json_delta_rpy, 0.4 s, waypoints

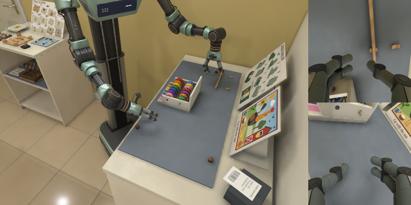R 558 -80 56, 30 72 -62, 87 6 49, 41, tips 0 -29 145, 12 28 147, -12 29 147. L 485 420 103, 5 3 -100, 94 33 6, 26, tips 0 22 145, 12 -21 147, -12 -21 147. Base. Camera 1164 -484 782, -62 43 -66, 57 82 0

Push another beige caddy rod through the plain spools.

{"right": {"position": {"x": 0.1, "y": 0.3, "z": 0.0}, "thumb": {"thumb_x": 0.0, "thumb_y": 0.0, "thumb_z": -0.1}, "index": {"index_x": 0.0, "index_y": 0.2, "index_z": 0.0}, "middle": {"middle_x": 0.0, "middle_y": -0.1, "middle_z": 0.1}}, "left": {"position": {"x": -15.3, "y": 115.5, "z": -12.9}, "rotation": {"roll": 0.9, "pitch": -4.1, "yaw": 9.6}, "thumb": {"thumb_x": 0.0, "thumb_y": -0.4, "thumb_z": -0.1}, "index": {"index_x": 0.0, "index_y": 0.3, "index_z": 0.0}, "middle": {"middle_x": 0.0, "middle_y": 0.2, "middle_z": -0.1}}}
